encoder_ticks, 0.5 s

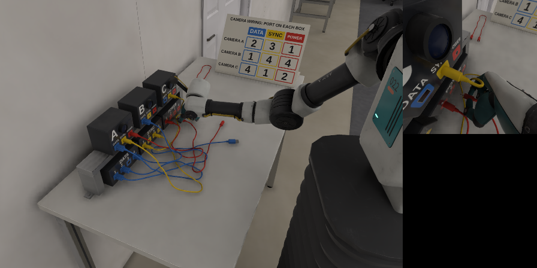R joints 25 24 58 -4 -66 110, 537 -530 19, 47 13 -87, -24 -93 -26, 1, tips 17 34 106, 19 56 109, 7 44 66, -10 42 58, -22 41 53. Torso joints 452. Base. Camera 356 435 722, 8 -78 -62, -99 -11 1
2329,2325,2710,2003,1297,3302,1,17,34,106,19,56,109,7,44,66,-10,42,58,-22,41,53,452,0,0,2048

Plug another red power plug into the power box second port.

2395,2311,2615,1973,1317,3321,0,18,38,104,20,51,106,7,44,67,-10,41,59,-22,41,54,452,0,0,2048
